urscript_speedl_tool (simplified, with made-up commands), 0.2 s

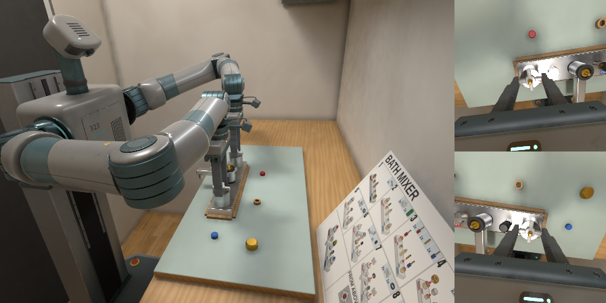R -42 448 715, 0 100 0, -21 0 -98, 55. L 10 448 965, 0 100 0, -21 0 -98, 55. Base. Camera 556, -2 42 91, 100 5 0

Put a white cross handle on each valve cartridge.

right: speedl(in_tool([-0.001, 0.001, -0.015, 0.00, 0.00, 0.00]), a=5)
right: rq_move(166)
left: speedl(in_tool([-0.001, 0.001, -0.013, 0.00, 0.00, 0.00]), a=5)
left: rq_move(166)
set_base([0.000, 0.000, 0.00])
